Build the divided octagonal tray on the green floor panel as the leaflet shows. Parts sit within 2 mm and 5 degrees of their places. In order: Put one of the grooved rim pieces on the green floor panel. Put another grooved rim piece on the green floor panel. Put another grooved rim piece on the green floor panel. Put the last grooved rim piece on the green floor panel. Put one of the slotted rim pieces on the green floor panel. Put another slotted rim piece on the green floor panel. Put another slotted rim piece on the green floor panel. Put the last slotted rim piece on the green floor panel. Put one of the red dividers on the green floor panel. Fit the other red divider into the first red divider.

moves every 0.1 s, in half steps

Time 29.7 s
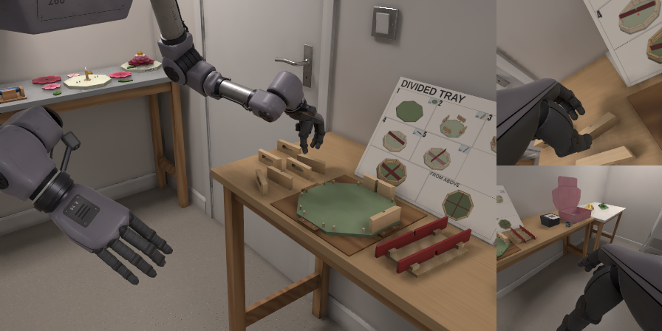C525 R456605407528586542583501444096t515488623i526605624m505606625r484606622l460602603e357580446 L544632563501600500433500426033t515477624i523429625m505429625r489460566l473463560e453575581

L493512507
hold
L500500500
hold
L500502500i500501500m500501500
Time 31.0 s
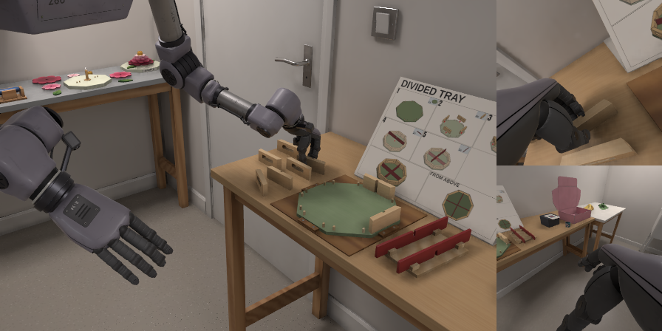C525 R456605407528586542583500444096t515488623i526605624m505606625r484606622l460602603e357580447 L543644564500600500434500425015t515470624i522441625m505439625r489460566l473463560e452577577

Lt500497500i500505500m500504500
Lt500496500i499506500m500505500
Lt500501500i500500499m500505500
Lm500502500
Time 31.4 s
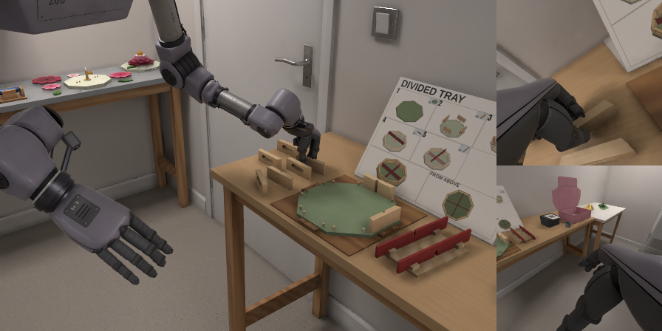C525 R456605407528586542583500444096t515488623i526605624m505606625r484606622l460602603e357580447 L543644564500600500434500425012t515471625i521443625m505444626r489460566l473463560e452577576

Lt501490497i499506498m500502498r500500499l500500499
L500498500t502480494i499511497m500505496r500500497l500500497
L500488500t502475491i499514495m500509495
L500474500t503477492r500500497l500500497
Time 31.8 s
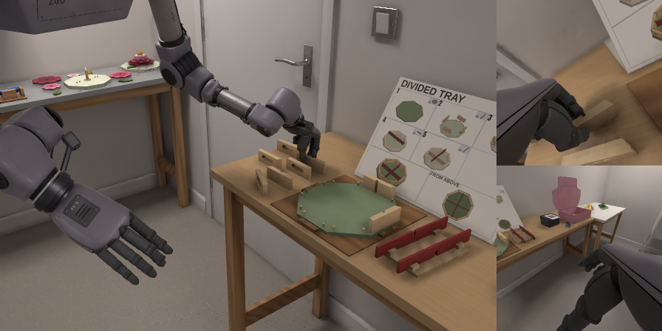C525 R456605407528586542583500444096t515488623i526605624m505606625r484606622l460602603e357580447 L543642564500600500434500425009t514467624i521444626m505444624r489460563l473463557e452577577

L501450496500508500500i499514495r500500497l500500498
L502434489500518500500l500500498
L503442478500534500500r500500497l500500498
L503462466502548501500
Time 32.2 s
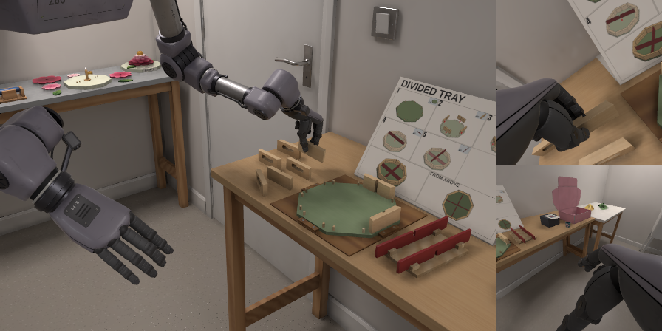C525 R456605407528586542583500444096t515488623i526605624m505606625r484606622l460602603e357580447 L543630561500600500421500439008t514468624i521444626m505444624r489460559l473463554e451573584

L504482457501558498500r500499497l500499498
L506494456501564498500
L506500456500566500500
L506500456498566499500i499514494r500499499l500499499
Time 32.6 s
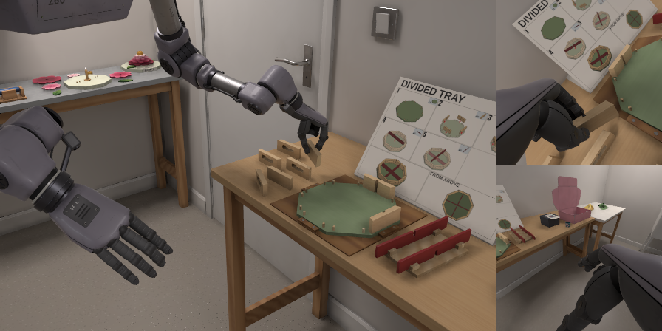C525 R456605407528586542583500444096t515488623i526605624m505606625r484606622l460602603e357580447 L545629551501600501402501482008t514468624i521444626m505444624r488459557l473462553e449571587

L506500456498566499500
L506500456498566499500
L507502454498566499500m500508496r500499499l500499499
L507500454498566499500
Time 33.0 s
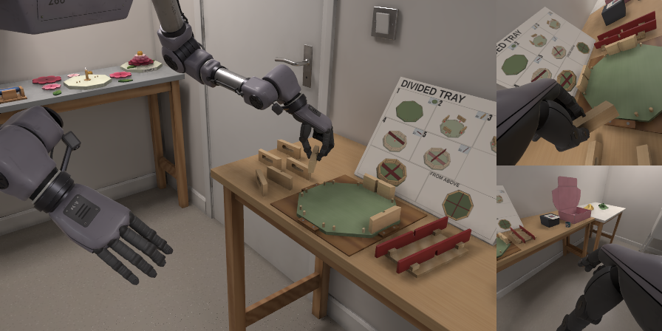C525 R456605407528586542583500444096t515488623i526605624m505606625r484606622l460602603e357580447 L546629541502600500405502531008t514468624i521445626m505444624r488458556l472460551e452569591

L507500457498566499500
L508500455498568499500
L507500457498564499500
L505504460497556501500
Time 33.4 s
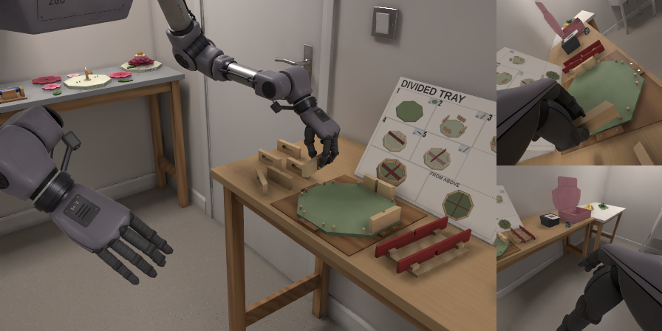C525 R456605407528586542583500444096t515488623i526605624m505606625r484606622l460602603e357580447 L547629532503600499430503571008t514468624i521445626m505444624r488458556l472460551e459568591

L503520473497540501500
L504534483497526501500
L500536493499512502500
L499524497
